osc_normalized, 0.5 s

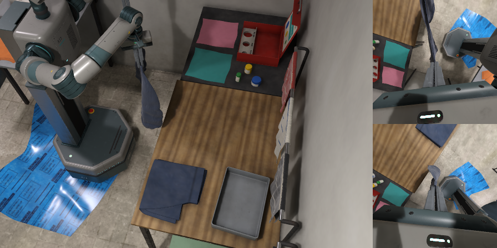R 569 -145 1302, 0 1 -100, -89 -45 0, 3. L 413 160 1303, 0 -1 -100, -89 -45 0, 2. Base. Camera 1029 -1123 2436, -14 53 -84, 97 22 -2

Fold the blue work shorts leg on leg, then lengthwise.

[0.178, -0.230, 0.195, -0.009, -0.004, 0.241, 0.93, -0.091, -0.391, 0.197, -0.002, -0.008, 0.228, 1.00, 0.000, 0.000, 0.000]
